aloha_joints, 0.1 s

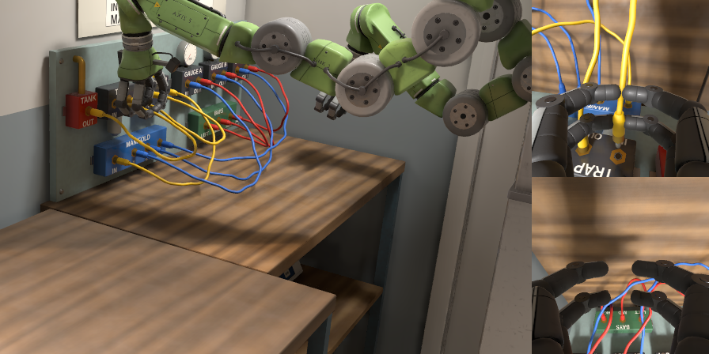R joints 0 -46 86 90 59 -147 -31, 430 -199 139, 31 0 -95, 0 100 0, 23, tips 19 -19 131, 18 19 131, -18 19 130, -18 -19 131. L joints 10 48 47 13 68 -142 -41, 660 249 179, -1 -21 -98, 0 98 -21, 0, tips 18 8 129, 18 -7 129, -18 -13 128, -18 11 128. Torso joints 696. Base. Camera -221 1525 589, 40 -86 -32, -89 -45 9
[0.177, 0.831, 0.828, 0.219, 1.187, -2.478, -0.711, 0.00, 0.018, 0.008, 0.129, 0.018, -0.007, 0.129, -0.018, -0.013, 0.128, -0.018, 0.011, 0.128, 0.007, -0.808, 1.506, 1.574, 1.035, -2.565, -0.538, 0.18, 0.019, -0.019, 0.131, 0.018, 0.019, 0.131, -0.018, 0.019, 0.130, -0.018, -0.019, 0.131, 0.696, 0.000, 0.000, 0.000]

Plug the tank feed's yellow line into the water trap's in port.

[0.171, 0.902, 0.721, 0.240, 1.149, -2.434, -0.745, 0.00, 0.018, -0.010, 0.115, 0.018, 0.020, 0.107, -0.018, 0.014, 0.109, -0.018, -0.015, 0.109, 0.007, -0.808, 1.506, 1.574, 1.035, -2.565, -0.538, 0.18, 0.019, -0.020, 0.131, 0.018, 0.020, 0.130, -0.018, 0.019, 0.130, -0.018, -0.019, 0.131, 0.696, 0.000, 0.000, -0.001]
